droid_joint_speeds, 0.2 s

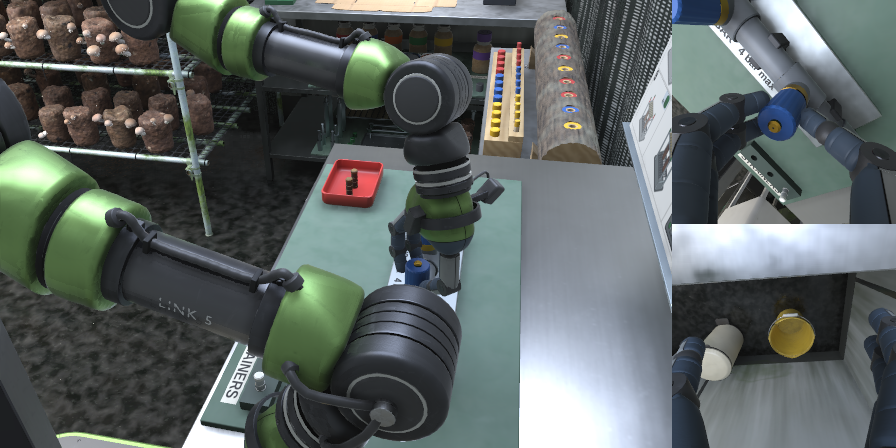R joints 5 45 32 -3 -116 -5, 625 -271 87, 0 0 -100, 100 0 0, 126, tips 0 -75 146, 12 74 147, -12 74 147. L joints -16 44 41 14 -66 142, 681 50 116, -20 23 -95, 60 -74 -31, 22, tips 0 20 145, 12 -19 146, -12 -19 146. Torso joints 829. Base. Camera 728 -549 617, -20 79 -58, 98 21 -4

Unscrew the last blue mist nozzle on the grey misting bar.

[0.00, 0.01, -0.01, 0.00, 0.01, 0.00, 0.00, 0.000, 0.000, 0.000, 0.000, 0.000, 0.000, 0.000, 0.000, 0.000, 0.00, 0.02, -0.05, 0.14, -0.04, -0.35, 0.81, 0.000, 0.040, 0.010, 0.000, -0.031, 0.010, 0.000, -0.031, 0.010, 0.000, 0.000, 0.000, 0.00]
